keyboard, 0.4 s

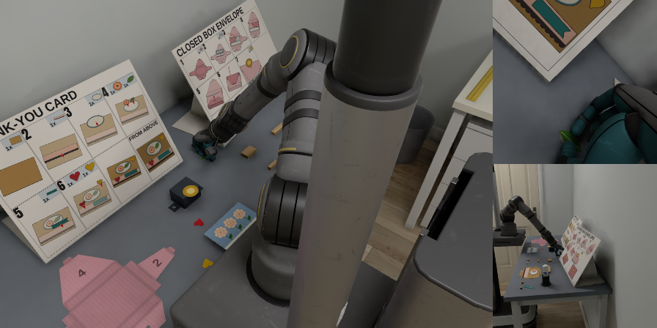R -118 768 835, 0 100 0, -74 0 67, 3, tips 15 27 90, 15 49 91, 5 37 58. Base. Camera 765, 0 69 73, 100 0 0

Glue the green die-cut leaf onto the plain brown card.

> r7 x3 thumb 0 2 -2 index 0 -3 -2 middle 0 0 -3
